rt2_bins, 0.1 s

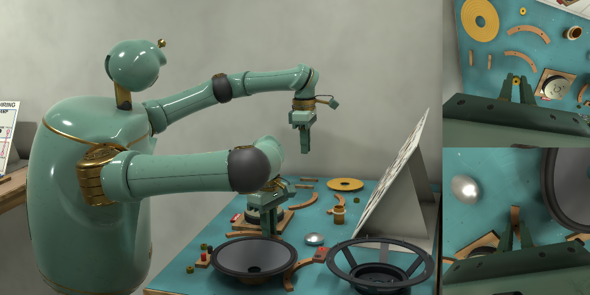R 476 -65 34, 0 0 -100, -69 -73 0, 15. L 620 222 164, 0 0 -100, -40 -92 0, 15. Base. Camera 364 -1326 616, 0 96 -27, 100 -2 -7

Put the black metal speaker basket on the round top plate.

0 141 120 135 128 128 128 230 128 128 128 128 128 128 255 128 128 128
